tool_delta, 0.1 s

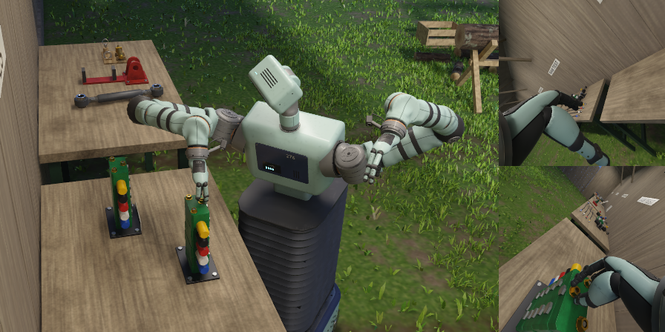R -98 923 1375, -1 100 -1, 8 0 -100, 0, tips 4 30 105, 23 46 105, 6 38 58. L 346 758 1261, -15 94 -30, 43 33 84, 81, tips 13 11 103, 20 -88 105, 5 -90 105. Base. Camera 1157, 2 51 86, 100 -4 0

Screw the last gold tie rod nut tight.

Rt510509498i494490497m500500500 L500500500500500500500t500500500i500498499m500500500 B500500500
